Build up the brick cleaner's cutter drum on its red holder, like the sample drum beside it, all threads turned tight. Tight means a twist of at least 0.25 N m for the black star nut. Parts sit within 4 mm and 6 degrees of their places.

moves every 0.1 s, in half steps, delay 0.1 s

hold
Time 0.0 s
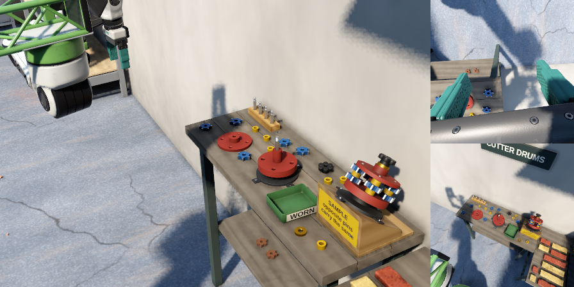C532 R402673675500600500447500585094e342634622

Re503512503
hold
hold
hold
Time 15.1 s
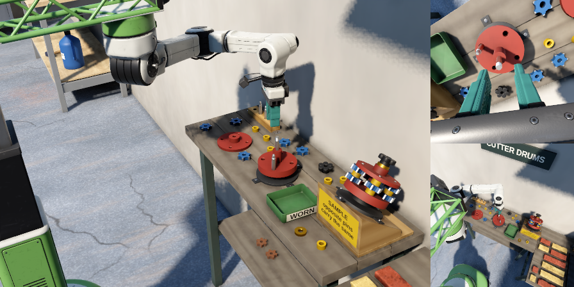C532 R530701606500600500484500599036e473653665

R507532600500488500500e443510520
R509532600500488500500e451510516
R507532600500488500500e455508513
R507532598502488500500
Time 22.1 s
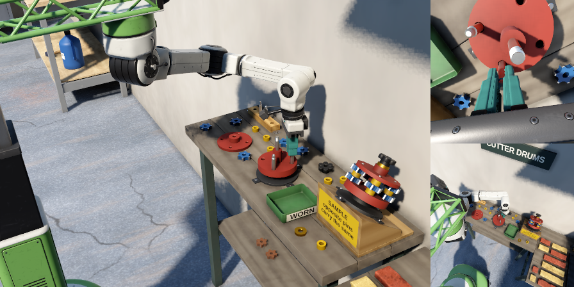C532 R544727598500600500490500600011e483667654

R500510500
hold
hold
hold
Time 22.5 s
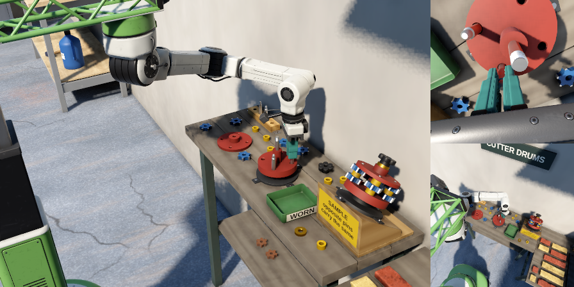C532 R544730598500600500490500600011e483668654

hold
hold
hold
hold
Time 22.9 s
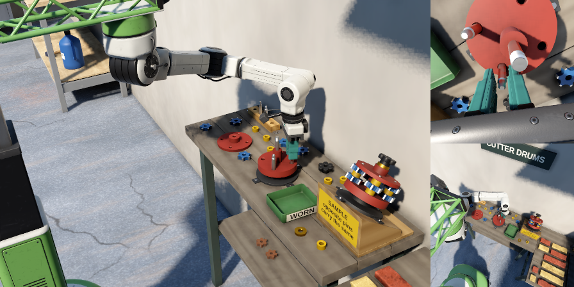C532 R544730598500600500490500600021e483668654

R500494500
R498466500
R498434504500498500515
R497410514e503448518
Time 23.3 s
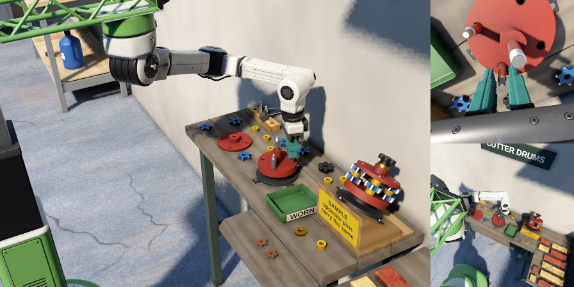C532 R544727598500600500490500600021e483667654

R496404530500496500500
R492426559500494500500
R486456585500490500500
R485490601500488500500e437488539
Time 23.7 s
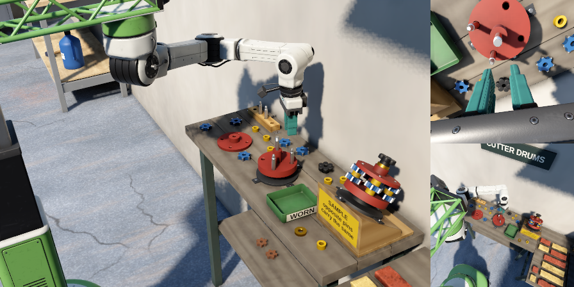C532 R543709605500600500487500599029e481657660

R483514605500488500500
R484524607500488500500
R483524605500488500500
R484526607502488500500e443502520
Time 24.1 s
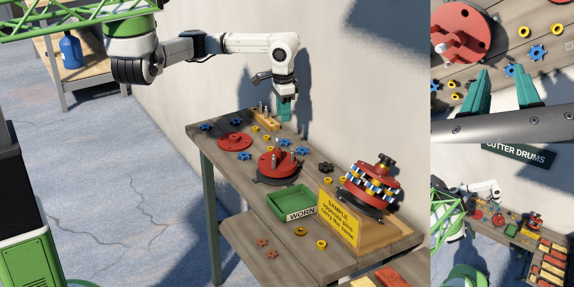C532 R539710627501600500478501598036e467657667

R484526607502488500500e451500516
R484524607500488500500e455500513
R483524605500488500500
R485522605502488500500
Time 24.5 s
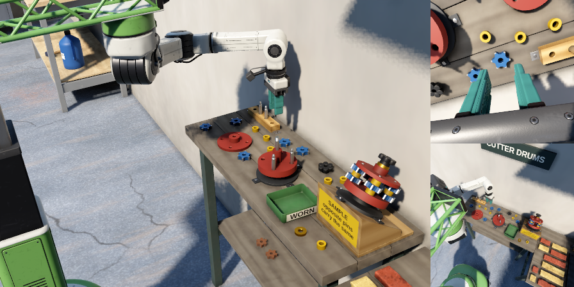C532 R536715651500600500470500595036e455657670

R485522605502488500500
R484524607500488500500
R483526603500488500500e490498503
R488528583502492500500e496500500
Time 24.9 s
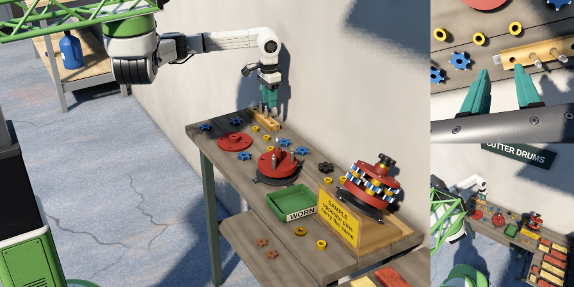C532 R533720674500600500461500592036e450659671

R492528559502494500500
R496518528
hold
R500498500
